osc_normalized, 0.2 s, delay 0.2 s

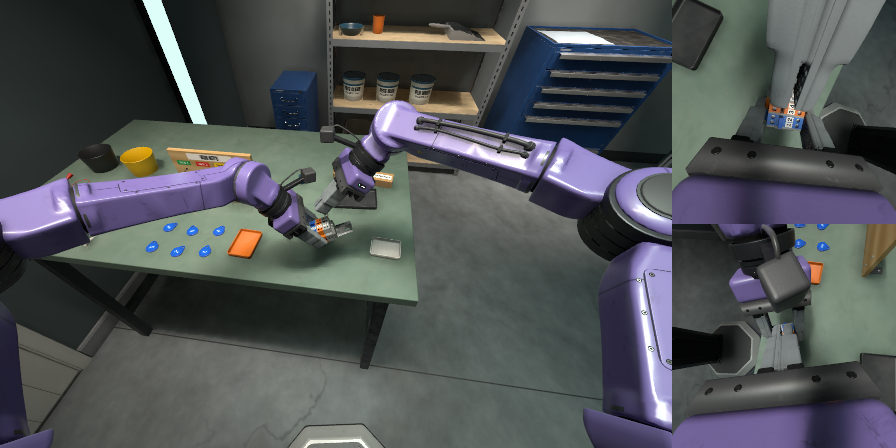R 546 13 187, -9 62 -78, 99 15 1, 3. L 539 28 107, 9 -58 -81, -99 -15 0, 48. Camera 130 -2 578, 68 -2 -73, -3 -100 0

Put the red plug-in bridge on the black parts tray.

[-0.003, -0.010, 0.016, 0.000, 0.000, 0.000, 1.00, 0.000, 0.000, 0.000, 0.000, 0.000, 0.000, 0.20]
